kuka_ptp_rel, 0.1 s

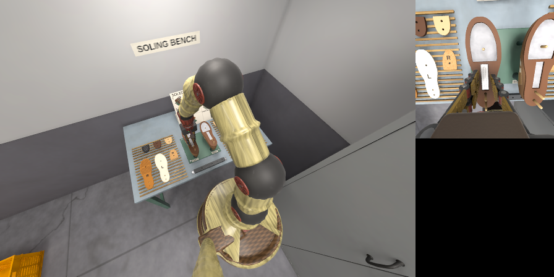R joints -7 12 33 102 0 33 8, 527 64 152, 0 0 -100, -1 -100 0, 28. Torso joints 287. Base. Camera 40 164 956, 48 -22 -85, -41 -91 0

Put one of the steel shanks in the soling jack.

PTP_REL {A1 0.36, A2 -1.28, A3 -0.58, A4 0.59, A5 -0.03, A6 1.31, A7 -0.34}
GRIP(30.6)
